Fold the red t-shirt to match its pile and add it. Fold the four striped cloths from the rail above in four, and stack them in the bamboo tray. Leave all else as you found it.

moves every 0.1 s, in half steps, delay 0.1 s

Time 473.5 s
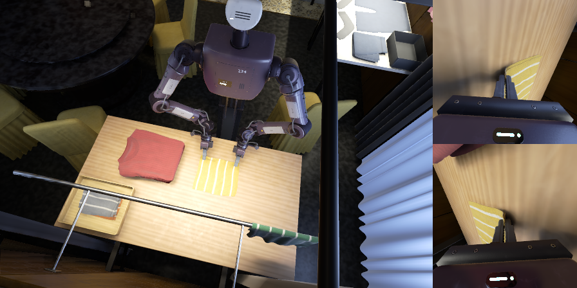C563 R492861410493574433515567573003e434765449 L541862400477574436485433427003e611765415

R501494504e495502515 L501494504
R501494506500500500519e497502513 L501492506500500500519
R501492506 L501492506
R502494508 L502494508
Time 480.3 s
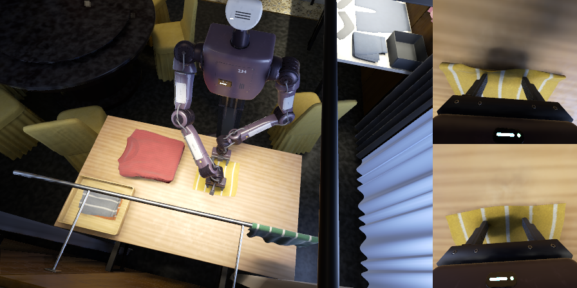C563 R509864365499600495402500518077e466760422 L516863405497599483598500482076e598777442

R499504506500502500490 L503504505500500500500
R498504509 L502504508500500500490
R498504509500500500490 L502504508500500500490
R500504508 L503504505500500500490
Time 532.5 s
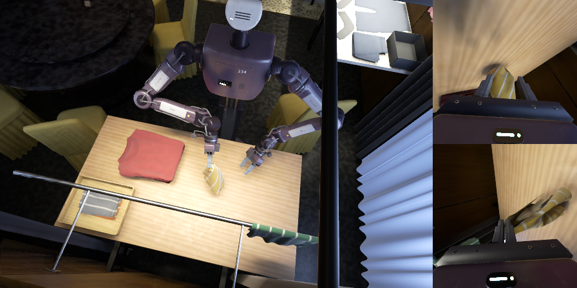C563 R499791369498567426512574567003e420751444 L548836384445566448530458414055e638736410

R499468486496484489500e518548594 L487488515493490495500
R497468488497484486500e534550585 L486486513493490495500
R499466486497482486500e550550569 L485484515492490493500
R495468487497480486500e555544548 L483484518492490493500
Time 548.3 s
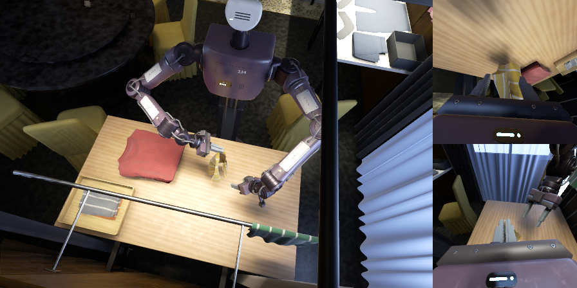C563 R515775385587548493497491400003e412745452 L536807355455580539415474454064e609707379

hold
hold
hold
hold
hold
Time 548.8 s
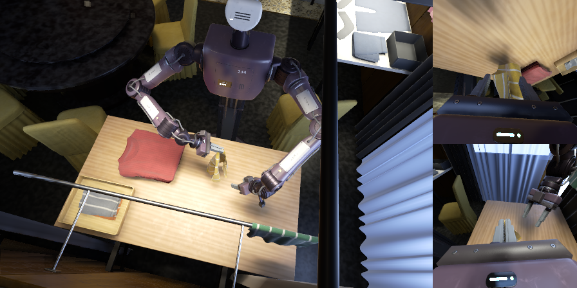C563 R515775385587548493497491400003e412745452 L536807355455580539415474454064e609707379

hold
hold
hold
hold
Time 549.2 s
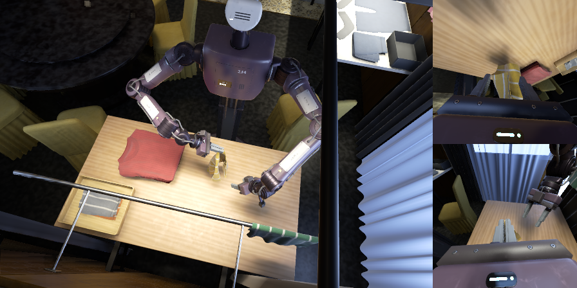C563 R515775385587548493497491400003e412745452 L536807355455580539415474454064e609707379

hold
L484498520500500500489
L469500535500500500479
R501498504 L464504542
L462506541498500500477
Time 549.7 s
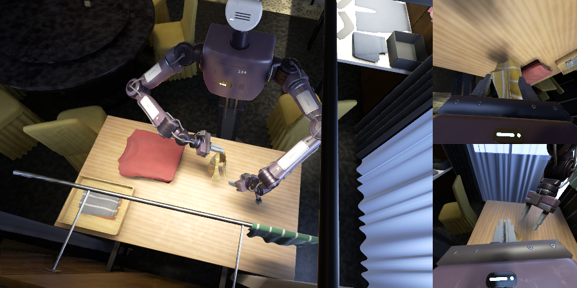C563 R515775385587548493497491400003e412745452 L531807360455580540415474454054e609707379

L465514536e485510495
L472522533
L477526527
L482526520
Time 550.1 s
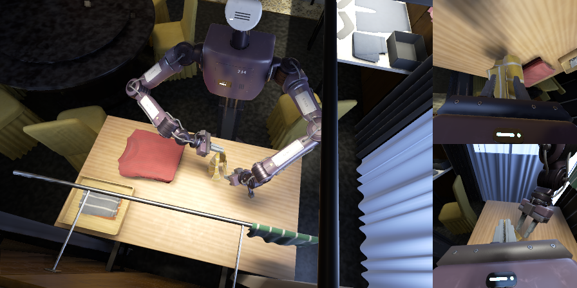C563 R515775385587548493497491400003e412745452 L524811367455580539415474455038e607710378

L490516512
hold
hold
L502498502
hold
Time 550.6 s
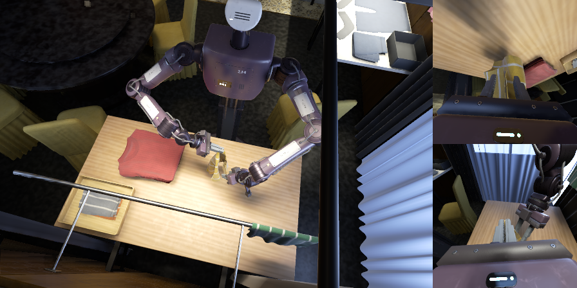C563 R515774385587548493497491400003e412745452 L522814369455580539415474455038e606713378

hold
L502498502
hold
hold
L502500502
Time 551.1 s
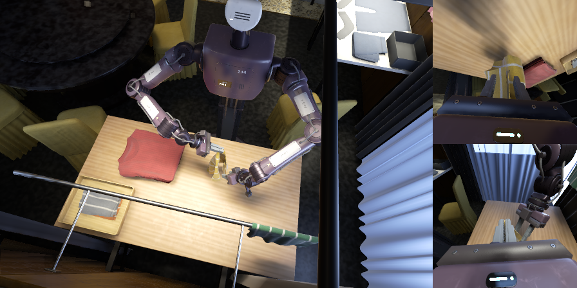C563 R515775385587548493497491400003e412745452 L522814369455580539415474455038e606712378

hold
hold
hold
hold
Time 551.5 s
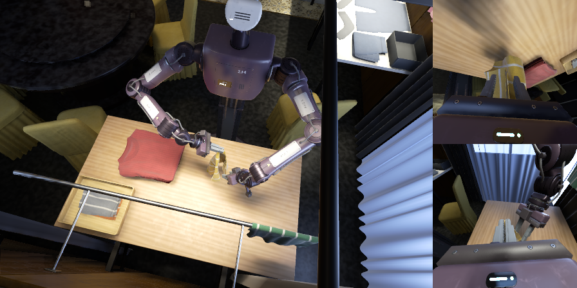C563 R515775385587548493497491400003e412745452 L522814369455580539415474455038e606713378

hold
hold
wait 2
L495512515500500500504
L487528525
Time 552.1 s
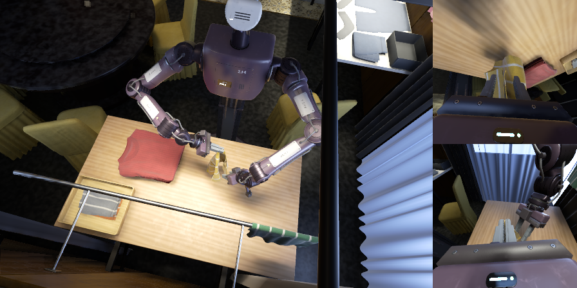C563 R515775385587548493497491400003e412745452 L522814369455580539415474455038e606713378

L485532526
L484526522500500500492
L489516515
L495506505500500500476
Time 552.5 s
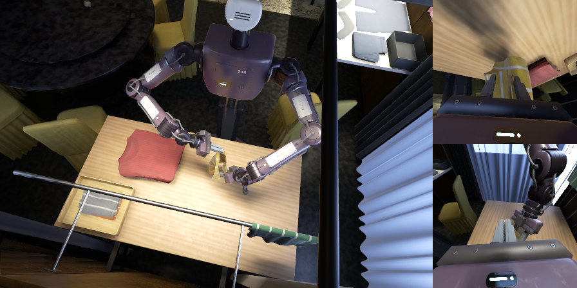C563 R515775385587548493497491400003e412745452 L519821374455580539415474455042e603717378

L498502502
L498500502500500500490
L498498502500500500474
L498498502
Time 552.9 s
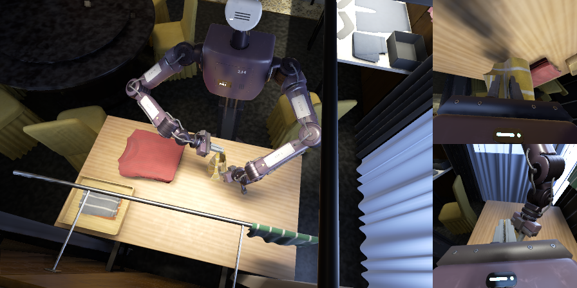C563 R515775385587548493497491400003e412745452 L518822374455580540415474455018e602718378

L498498500
hold
hold
L500500502
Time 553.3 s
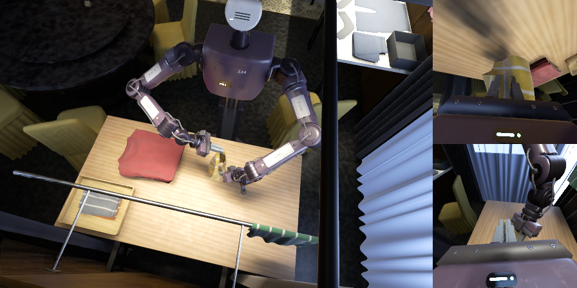C563 R515775385587548493497491400003e412745452 L518822374455580540415474455014e602718378

hold
hold
hold
hold
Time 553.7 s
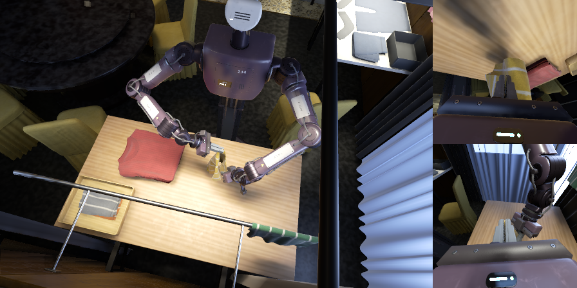C563 R515775385587548493497491400003e412745452 L518822374455580540415474455003e601718378

hold
hold
hold
hold
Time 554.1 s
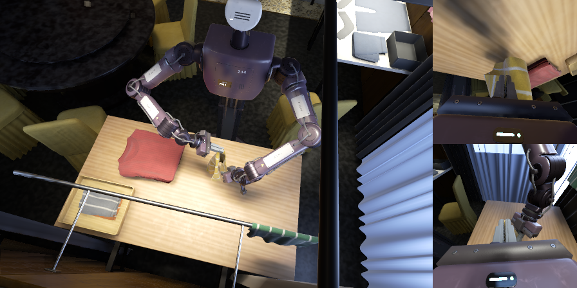C563 R515775385587548493497491400003e412745452 L518822374455580540415474455003e601718378

hold
hold
hold
R496500499498506500500 L504496491494496499500
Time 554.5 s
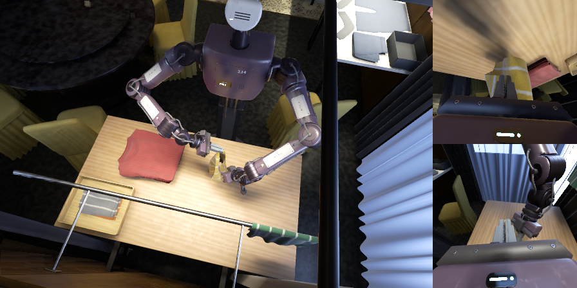C563 R515775385587548493497491400003e412745452 L518822374455580540415474455003e601718378

R489502494497510503500 L506496478490492500500
R484504493495514505500 L506494472488488501500
R484504491495516505500 L507492468485486499500
R483506489495518505500 L507490464485486497500
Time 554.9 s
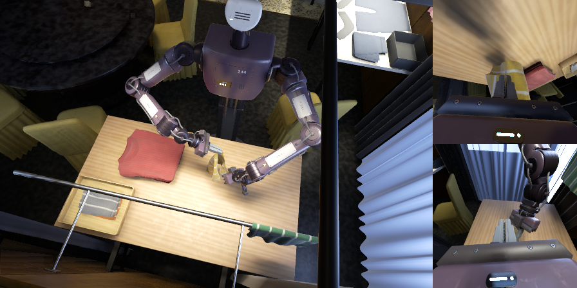C563 R513775383586550485490489401003e410744455 L518822370453582532417472452003e604718379

R481506488493520506500 L508488461483486497500
R476506485493520506500 L508486459481484498500e515488503
R476506485493522506500 L507482458479482498500e515484503
R474508485493524506500 L507478458479482498500
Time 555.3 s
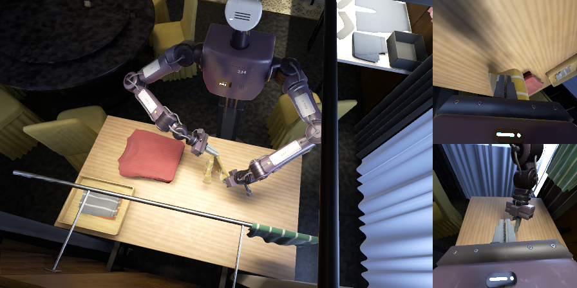C563 R509777380580552471476484404003e408743461 L520819361452586516422467446003e608715380

R474508485491524508500 L509474457479480498500
R474508483491524508500 L507470456477480499500
R474508483491526506500 L505468458477480499500
R472508483491526508500 L502468461477480499500
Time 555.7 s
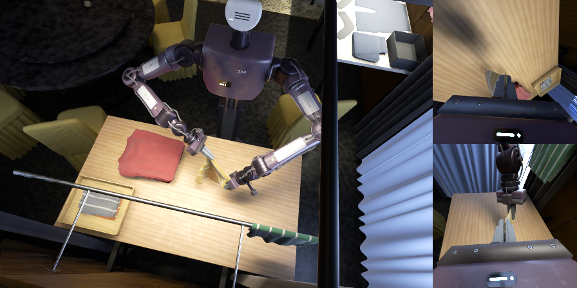C563 R503779376570554454460476411003e406741466 L521814350453588494430458442003e613712381

R472506483491526508500 L502464461477480499500
R472506483491526508500 L500462463479480498500
R472508483493526508500 L499462467479480498500
R472508485493524508500 L498462470479482496500
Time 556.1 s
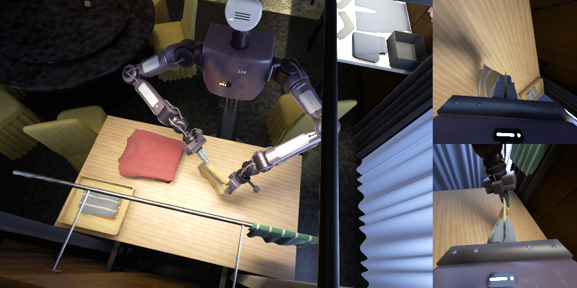C563 R497781371557554438445469423003e406741471 L521806342456585472439449440003e615710382

R472508485493524508500 L496462472479482496500e486484491
R475508487493522508500 L495462477481484498500
R477508489493520508500 L496466480481484498500
R478506490493520508500 L494468483484486499500
